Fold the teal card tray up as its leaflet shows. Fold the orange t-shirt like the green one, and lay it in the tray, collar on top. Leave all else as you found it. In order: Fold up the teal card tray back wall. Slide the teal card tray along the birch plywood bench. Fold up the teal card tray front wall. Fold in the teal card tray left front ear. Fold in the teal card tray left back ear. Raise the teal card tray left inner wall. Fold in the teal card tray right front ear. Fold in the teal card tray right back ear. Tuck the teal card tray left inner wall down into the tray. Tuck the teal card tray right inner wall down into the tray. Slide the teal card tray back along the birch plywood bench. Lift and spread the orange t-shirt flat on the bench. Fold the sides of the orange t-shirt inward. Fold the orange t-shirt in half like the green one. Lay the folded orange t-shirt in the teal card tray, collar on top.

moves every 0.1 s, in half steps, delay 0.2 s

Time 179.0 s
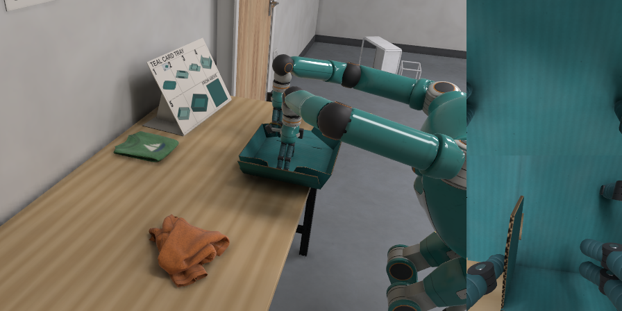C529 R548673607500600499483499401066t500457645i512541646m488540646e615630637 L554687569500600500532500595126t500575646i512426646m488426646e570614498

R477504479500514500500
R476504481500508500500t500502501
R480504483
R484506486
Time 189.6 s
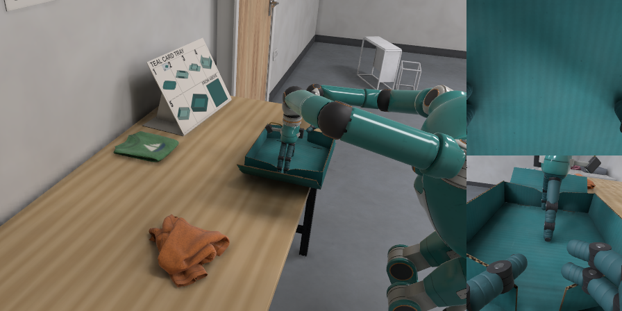C529 R572675617467524408406483529033t500476644i512529647m488523645e666665667 L554687569500600500532500595126t500574646i512427647m488428647e570614498

L498460498t500466503i500526504m500526504
L499442496t500510496i500494497m500494497
L497430496t500516494i500490495m500490495e511464493
L497426496t500520495i500486496m500485496e513462496
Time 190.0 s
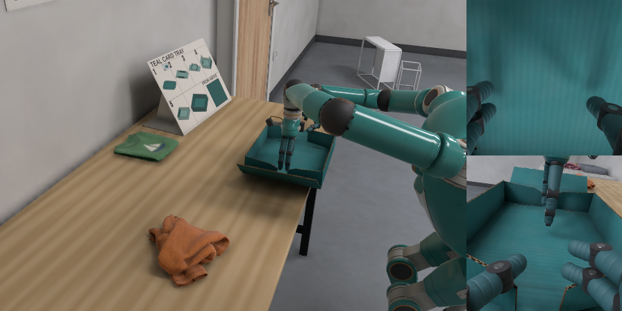C529 R572675617467524409406483529034t500475644i512530647m488523645e666665667 L554679569500600500532500595079t500545651i512448652m488449652e571611497

L494436483t500495499i500503499m500503499e510466485
L488454466t500498499i500502499m500502499
L484470453t500495499m500502499
L481472449i500501499m500501499
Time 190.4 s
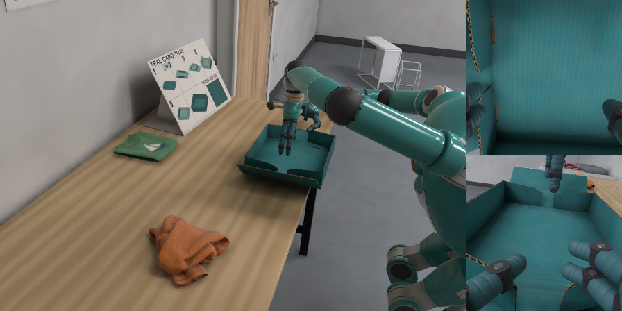C529 R572675617467524409406483529034t500475644i512530647m488523645e666665667 L553664566500600500532500595105t500561647i512438648m488438648e573603495

L483470449t500498499i500503499m500503499
L483470449i500504500
L481478447t500498500i500504500m500504500
L479494443t500498500i500505500m500505500
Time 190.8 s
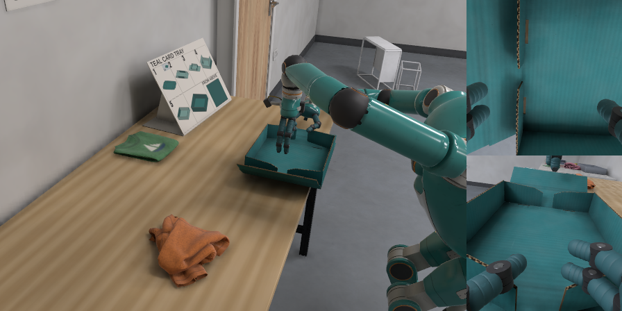C529 R572675617467524409406483529034t500475644i512530647m488523645e666665667 L549658555500600500532500595099t500558646i512441647m488442647e573600485

L478504439t500492500m500505500
L478506437t500497500i500505500m500505500
L478506439t500492500i500505500m500505500e507502450
L478506439t500499500i500505500m500505500e508500453
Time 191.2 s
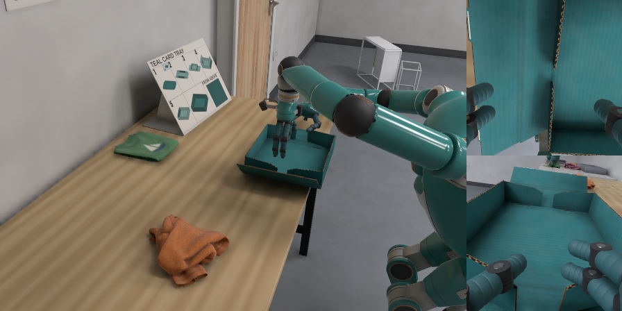C529 R572675617467524409406483529034t500475644i512530647m488523645e666665667 L545656542500600500532500595090t500554646i512446647m488447647e573600474

L478506439t500492500i500505500m500505500
L480506439i500505500m500505500
L478506439t500492500i500505500m500505500
L478506439t500500499i500505500m500505500
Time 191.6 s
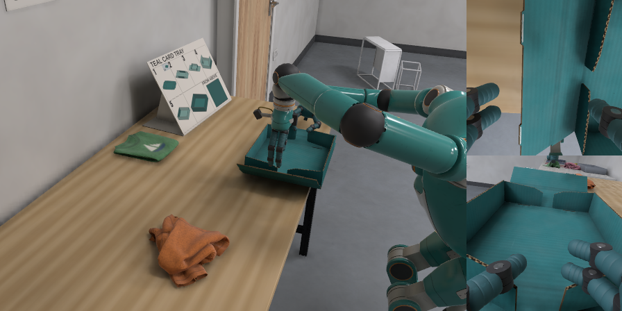C529 R572675617467524409406483529034t500475644i512530647m488523645e666665667 L540657528500600500532500595079t500548646i512452647m488452647e575601463

L481508445t500494500i500505500m500505500
L485512458t500494500i500505500m500505500
L486516466t500490500i500511500m500510500
L488516468t500492499i500508499
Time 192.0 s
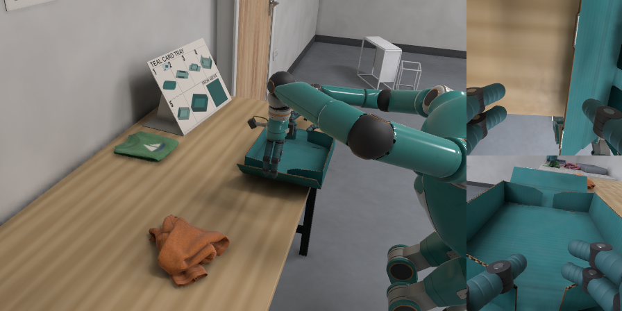C529 R572675617467524409406483529034t500475644i512530647m488523645e666665667 L536659516500600500532500595068t500543645i512457647m488458647e577603454

L491518475t500498500i500502500m500502500
L495522489t500496500i500503500m500503500
L498524498t500485497i500512498m500511498
L498522502t500499500i500503500m500502500e500502500
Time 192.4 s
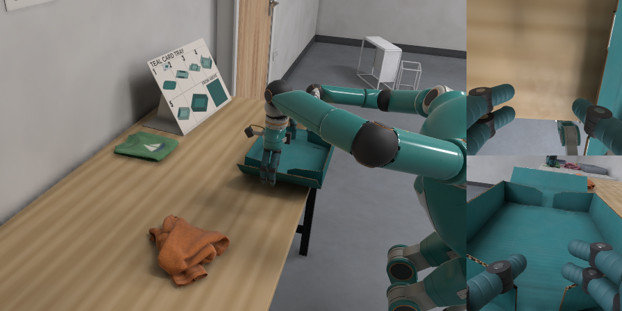C529 R572675617467524409406483529034t500475644i512530647m488523645e666665667 L534663510500600500532500595053t500535645i512464646m488465647e578605449

L498524502
L500524502m500496501
L498518500
L498508500
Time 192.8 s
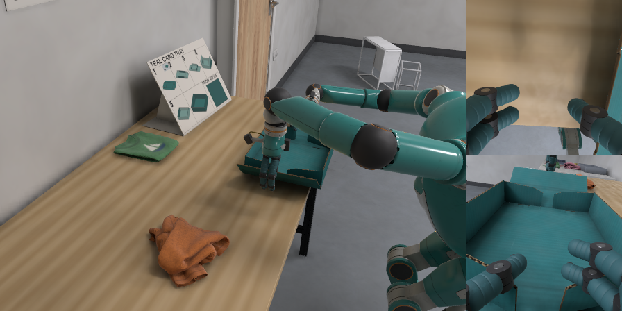C529 R572675617467524409406483529034t500475644i512530647m488523645e666666667 L534668510500600500532500595046t500532645i512469646m488468646e577606449

hold
hold
hold
L500506502513500496500
L499510506523500493500
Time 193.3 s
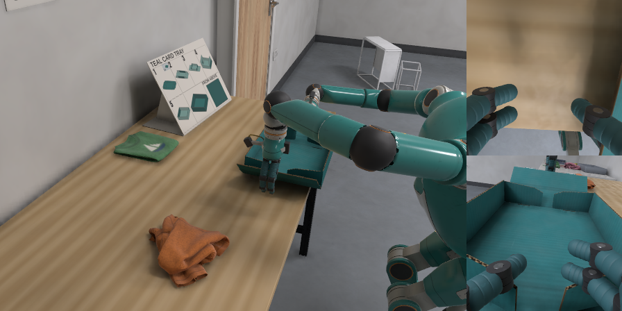C529 R572675617467524409406483529034t500475644i512530647m488523645e666666667 L534669510500600500532500595049t500534645i512468646m488467647e577607449

L499510506525500491500
L501508508525500491500
L504502515523500491500
L506496519521500493500
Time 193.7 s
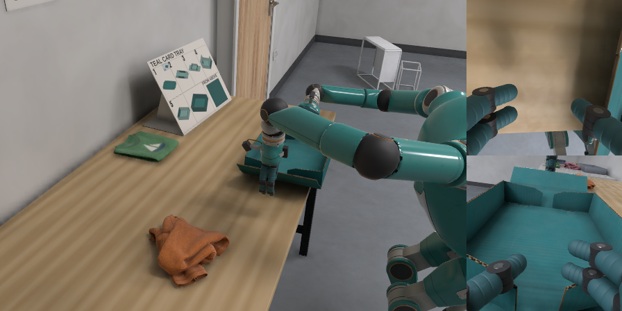C529 R572675617467524409406483529034t500475644i512530647m488523645e666666667 L534671511505599515532484593049t500534645i512468646m488467647e578610445

L507490523519500494500
L507486525517500494500
L508482527
L508480527e496484516
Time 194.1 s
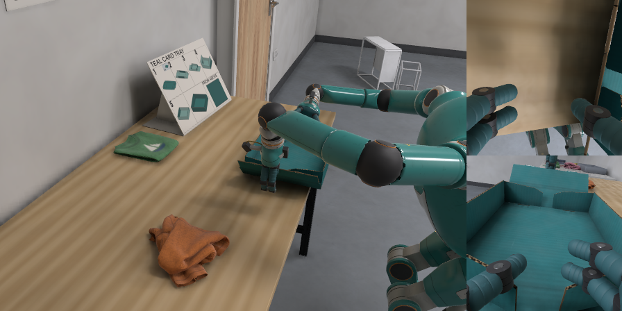C529 R572675617467524409406483529034t500475644i512530647m488523645e666666667 L536669516510595530530468590049t500533645i512468646m488467647e579612442

L510480532e496484518
L510482534
L510486534t500501501
L509488536
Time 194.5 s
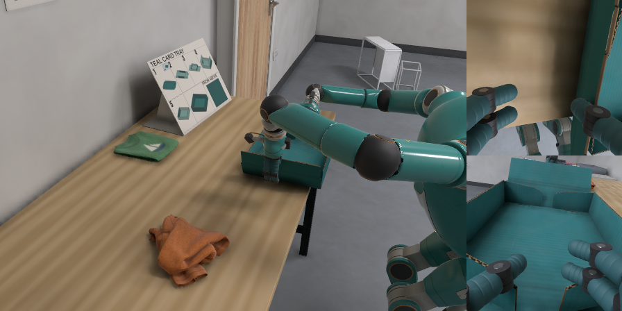C529 R572675617467524409406483529034t500475644i512530647m488523645e666666667 L538665522511594532530466589049t500533645i512468646m488467647e578610444

L511490536
L511492536
L510494534
L508496531
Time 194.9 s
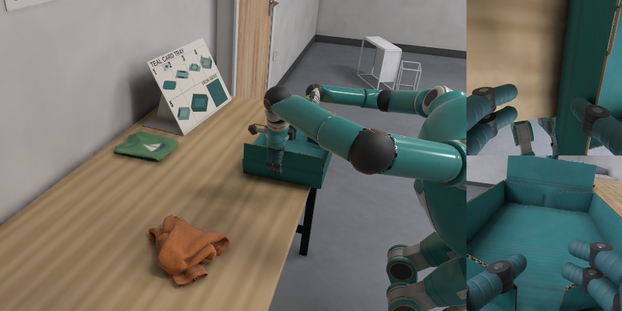C529 R572675617467524409406483529034t500475644i512530647m488523645e666666667 L541662530511594532530466589049t500534646i512468646m488467647e577609449

L508498531t500502500
L508500529
L506502527
L505504523t500502499
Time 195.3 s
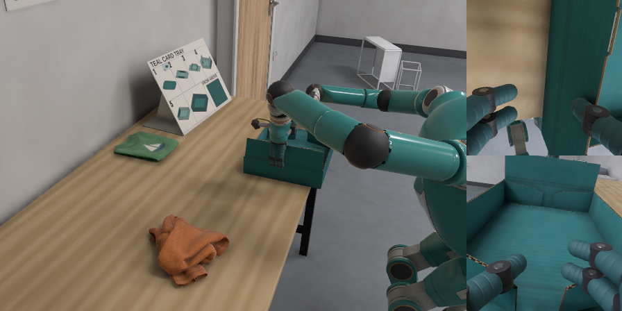C529 R572675617467524409406483529034t500475644i512530647m488523645e666666667 L543661536512594532530466589049t500534646i512468646m488467647e575608453

L502504514
hold
hold
L501504508498500500500t500503501
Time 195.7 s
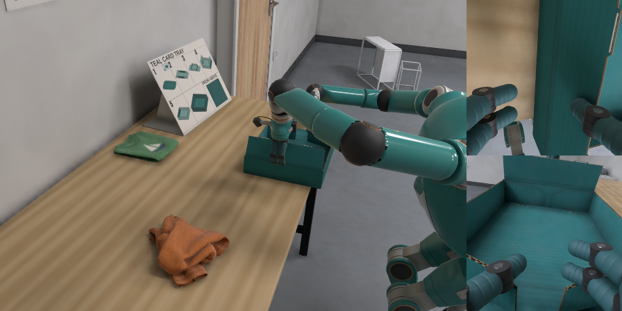C529 R572675617467524409406483529034t500475644i512530647m488523645e666666667 L544661540512594532530466589048t500533645i512468646m488467647e574608456

L504508517496500501500e498492514
L506510519494500503500e497488522
L506508519492500503500t500504501
L506508519490500503500t500505501
L505510521487500504500
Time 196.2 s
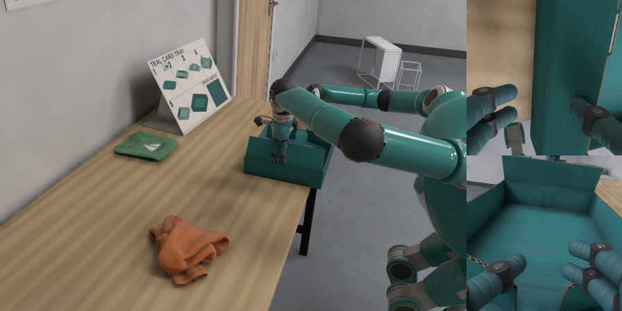C529 R572675616467524409406483529034t500475644i512530647m488523645e666666667 L545662542510595530530468590047t500532645i512468646m488467647e574607459

L505512521483500506500t500506501
L504512519481500506500
L504512517481500506500
L504514517481500506500t500506501
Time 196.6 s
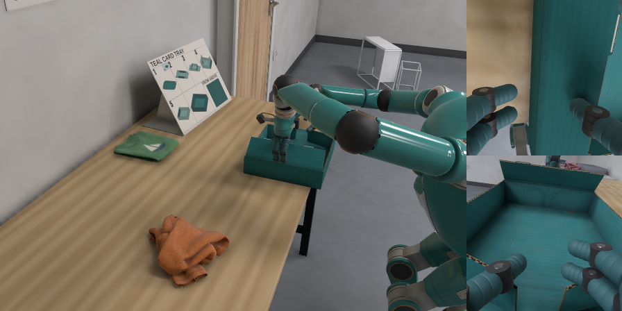C529 R572675616467524409406483529034t500475644i512530647m488523645e666666667 L546664546507597522531477592048t500532645i512468646m488467647e573605465

L502514514483500506500
L502516512485500506500
L503518510485498504500t500506501
L501520510485498504500
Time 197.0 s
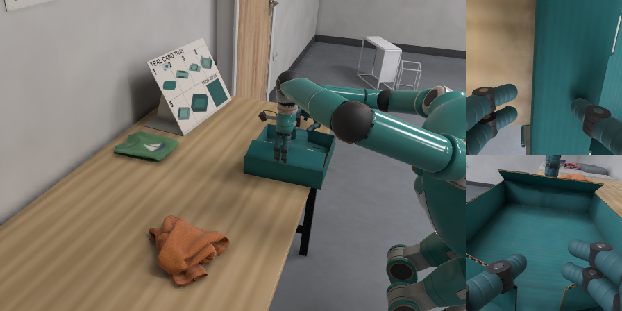C529 R572675617467524409406483529034t500475644i512530647m488523645e666666667 L547666548504600509532490594049t500534645i512468646m488467647e572603474

L501520508t500505501
L501522506t500504501
L499524504
L500524502t500503501
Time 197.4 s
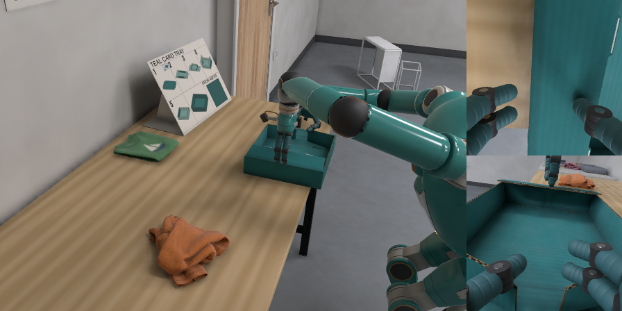C529 R572675617467524409406483529034t500475644i512530647m488523645e666666667 L548669550501600501532499595051t500536646i512468646m488467647e572603479

L498524500t500502501
L498522500t500501500
L498516500t500499500
hold
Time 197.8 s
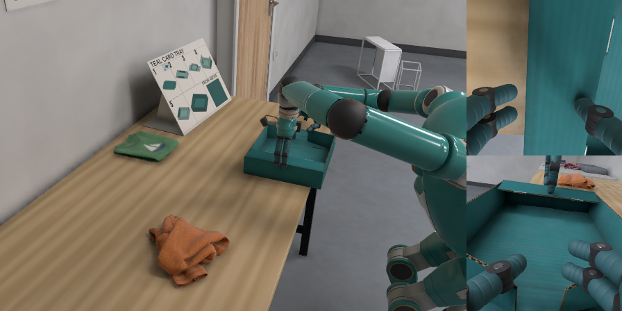C529 R572675617467524409406483529034t500475644i512530647m488523645e666666667 L548673551500600501532499595053t500537646i512468646m488467647e571605480

Lt500499500
Lt500498500
L498506498
L499510496t500498500
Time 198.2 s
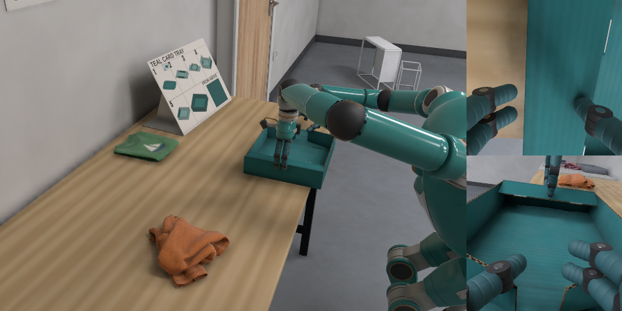C529 R572675617467524409406483529034t500475644i512530647m488523645e666666667 L548674551501600501532499595052t500537646i512468646m488467647e571606480

L497516496t500496499i500501500m500501500
L497518496t500493498i500504499m500504499
L497518496t500486497i500510498m500510498
L497520494t500477493i500517496m500517496
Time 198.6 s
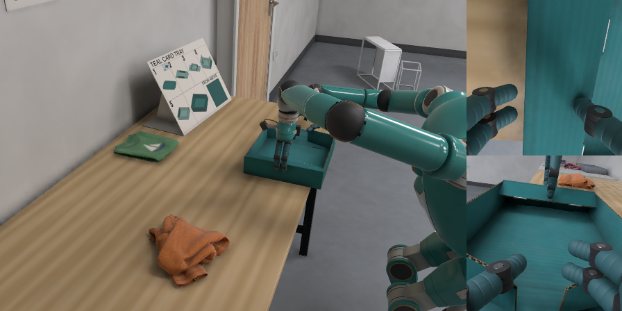C529 R572675617467524409406483529034t500475644i512530647m488523645e666666667 L548676551501600501532499595051t500535646i512468646m488468647e571606480

L497520494t500473492i500518496m500519496
R498512498 L497518496t500473490i500519495m500520494
L498518498t500483494i500515496m500516495
L500520500t500483494i500520494m500521494
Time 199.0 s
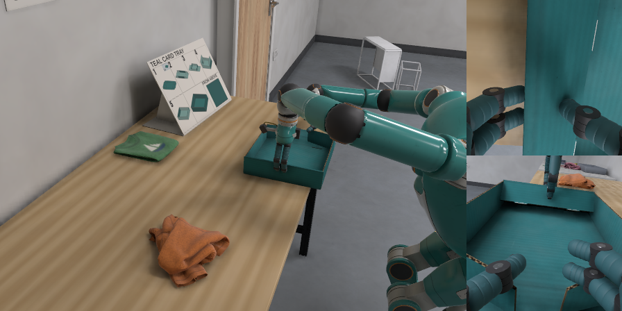C529 R572675616467524409406483529035t500475644i512530647m488524645e666666667 L548678550500600501532499595024t500519642i512479644m488478644e570607479

L500520502t500487496i500517495m500518495
L500520502t500489497i500516496m500516496
L501520504i500510498m500511498
L501520506t500495498i500505500m500506500
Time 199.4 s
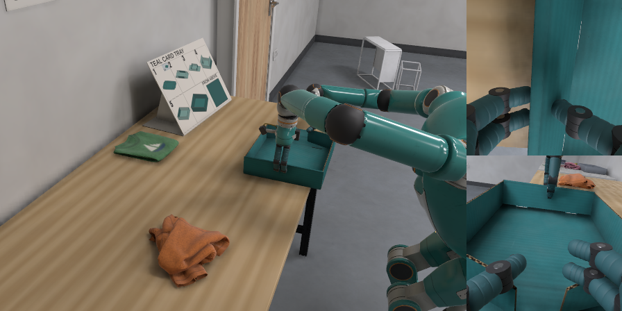C529 R572675616467524409406483529035t500475644i512530647m488524645e666666667 L547679549500600500531500595014t500515641i512484643m488483643e570608479

Lt500500501i500502501m500503501
Lt500504502i500501501m500501501
Lt500507503i500500501m500501500
Lt500507502i500500501m500501500
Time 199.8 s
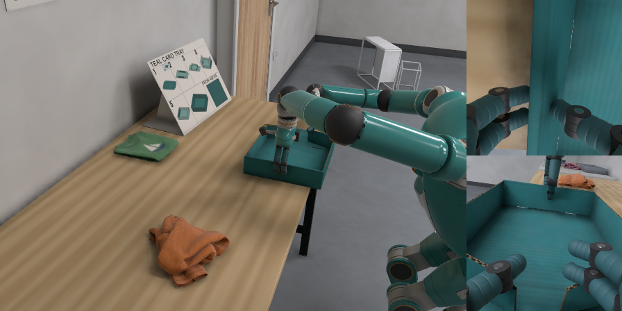C529 R572675616467524409406483529035t500475644i512530647m488524645e666666667 L547680549500600500532500595015t500513641i512481645m488481645e570608479

Lt500506502i500499500m500501500
Lm500500501
Lt500500501i500502499m500502499
Lt500494499i500504499m500504499
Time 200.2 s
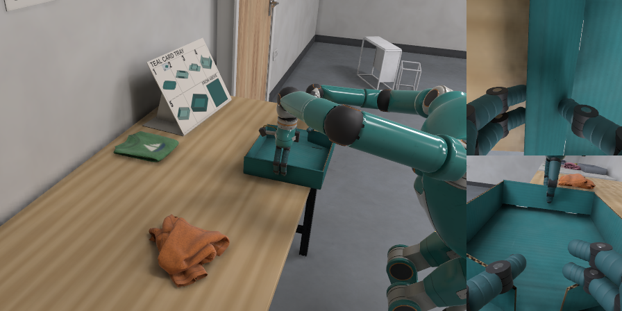C529 R572675617467524409406483529035t500475644i512530647m488524645e666666667 L547680550500600501532499595026t500522644i512479646m488479646e570608479

Lt500489496i500508498m500509497
Lt500482493i500514496m500514495
L498506498t500481492i500515495m500516494
L499506496t500482492i500517494m500518494
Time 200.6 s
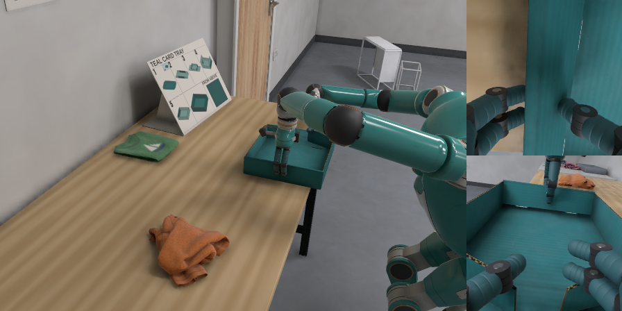C529 R572675617467524409406483529035t500475644i512530647m488524645e666666667 L547681550500600501532499595024t500520644i512479645m488479646e570608479

Lt500485494i500516495m500517495
L498504498i500515495
L499504496
L499506496t500485493
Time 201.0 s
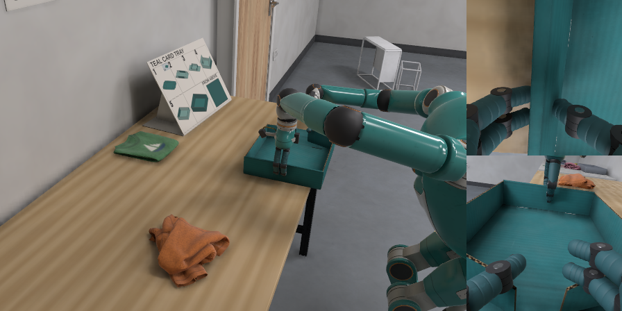C529 R572675616467524409406483529035t500475644i512530647m488524645e666666667 L547681549500600500532500595014t500515642i512484644m488483645e570609479

L499506496t500484493
L497506494
L497508494e500498500
L497508494498500500500e502494498
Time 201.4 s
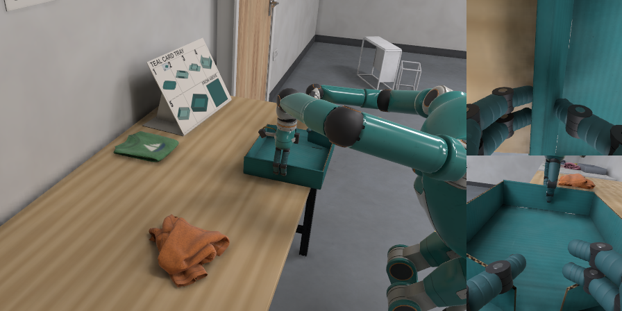C529 R572675617467524409406483529035t500475644i512530647m488524645e666666667 L547681548500600501532499595014t500516643i512485644m488484645e570609478

hold
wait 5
L497506494t500477488i500517493m500518492
L499502494t500475487i500518492m500519491
L499500496t500474487i500520492m500521491
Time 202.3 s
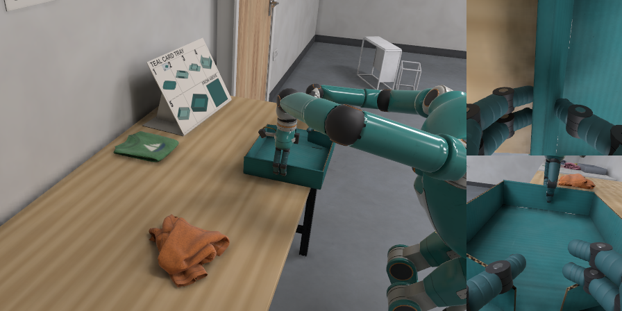C529 R572675617467524408406483529035t500475644i512530647m488524645e666666667 L547681548500600501532499595014t500516643i512485644m488485645e570608478

L496498497
hold
hold
L498500498
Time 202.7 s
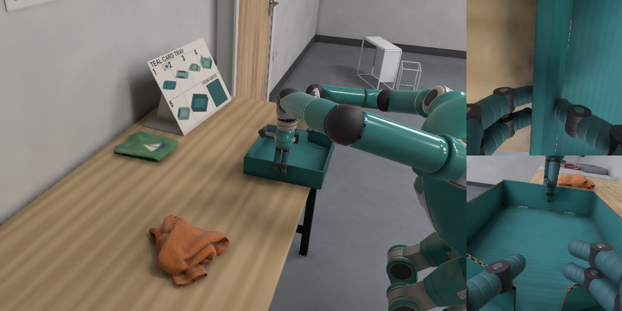C529 R572675616467524408406483529035t500474644i512530647m488525645e666666667 L547681548500600500532499595013t500515643i512486645m488485645e570608478

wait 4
L500500502
L499500504t500480491i500515494m500516494
L501500506t500493497i500506498m500506498
L501502506t500501500i500500499m500500499
L501510508i500501500m500501500
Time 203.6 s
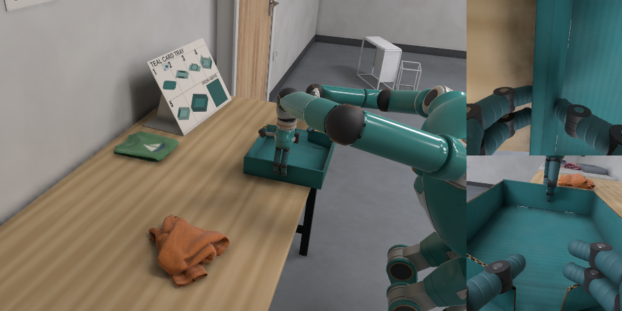C529 R572675616467524409406483529035t500474644i512530647m488525645e666666667 L547681548500600500532500595013t500515643i512485645m488485645e570607478

L501520506m500502499
L501524504
L500524502i500504499
L500522502t500503502i500501500m500501500
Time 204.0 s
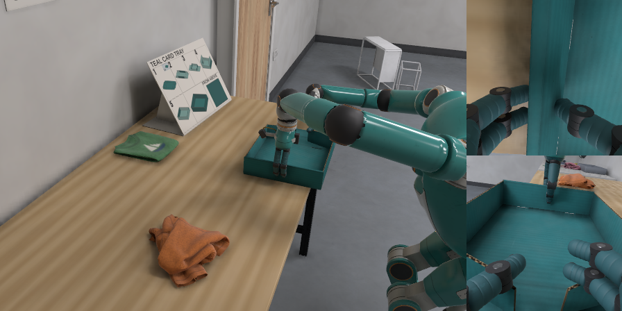C529 R572675616467524409406483529036t500474644i512530647m488525645e666666667 L547682549500600500532500595019t500517643i512482646m488481646e570608479

L500522502t500499500i500504499m500503499
L502520502t500493498i500507498m500507498
Lt500488496i500509497m500509497
Lt500488496i500510497m500510497
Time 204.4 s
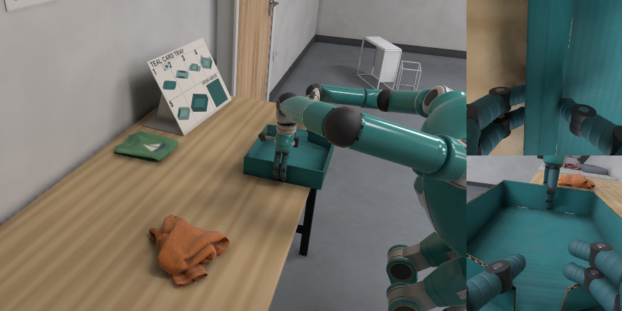C529 R572675617467524408406483529036t500474644i512530647m488525645e666666667 L547685549500600500532500595022t500520644i512481646m488481646e569609479

Lt500488496i500511497
hold
L500504502500504498500t500489496i500510497
L500500500500508498500t500486495i500513496m500512497
L500500498504506499500t500477489i500520492m500520493
